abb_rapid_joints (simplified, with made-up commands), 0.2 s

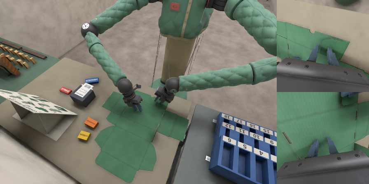R joints 69 36 -92 96 -97 59 -122, 770 -43 21, 1 37 -93, 1 93 37, 30. L joints 83 40 -112 111 81 -48 71, 659 57 29, 0 -34 -94, 1 94 -34, 30. Torso joints 748. Base. Camera 1186 187 781, -56 -30 -77, -43 90 -3
T_ROB_R: MoveAbsJ [69.4,36.2,-91.8,95.8,-97.3,58.8,-121.7], v10, fine, tool0;
T_ROB_R: g_MoveTo 29.8;
T_ROB_L: MoveAbsJ [82.6,40.0,-111.6,111.1,80.7,-48.5,71.3], v10, fine, tool0;
T_ROB_L: g_MoveTo 29.9;
Set_torso [748.0];
Set_base [0.0,0.0,0.0];

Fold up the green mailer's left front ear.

T_ROB_R: MoveAbsJ [68.8,36.0,-91.8,95.4,-97.2,58.1,-122.2], v20, fine, tool0;
T_ROB_R: g_MoveTo 30.5;
T_ROB_L: MoveAbsJ [84.6,41.0,-110.5,111.8,83.4,-50.1,69.9], v200, fine, tool0;
T_ROB_L: g_MoveTo 30.0;
Set_base [0.1,-0.1,0.0];
